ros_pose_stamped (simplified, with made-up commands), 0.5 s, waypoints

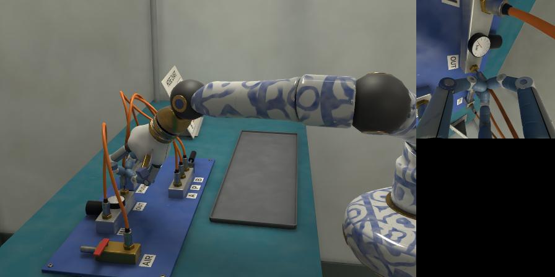R 707 106 87, 63 -25 -73, 69 -25 68, 2, tips 0 -7 130, 10 4 133, -10 4 133. Base. Camera 385 995 497, 15 -93 -34, -99 -15 0
pose: {position: {x: 0.7068, y: 0.1059, z: 0.0873}, orientation: {x: 0.763, y: 0.533, z: 0.202, w: 0.304}}
gripper: {position: 0.0024}
thumb: {thumb_x: 0.0000, thumb_y: -0.0067, thumb_z: 0.1303}
index: {index_x: 0.0098, index_y: 0.0042, index_z: 0.1330}
middle: {middle_x: -0.0095, middle_y: 0.0036, middle_z: 0.1332}
base: {forward: 0.0000, left: 0.0000, turn_left: 0.000}

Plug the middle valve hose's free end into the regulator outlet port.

pose: {position: {x: 0.7085, y: 0.1033, z: 0.0800}, orientation: {x: 0.762, y: 0.534, z: 0.203, w: 0.305}}
gripper: {position: 0.0000}
thumb: {thumb_x: 0.0000, thumb_y: -0.0051, thumb_z: 0.1299}
index: {index_x: 0.0021, index_y: 0.0010, index_z: 0.1276}
middle: {middle_x: -0.0014, middle_y: 0.0007, middle_z: 0.1277}
base: {forward: -0.0002, left: 0.0000, turn_left: 0.000}
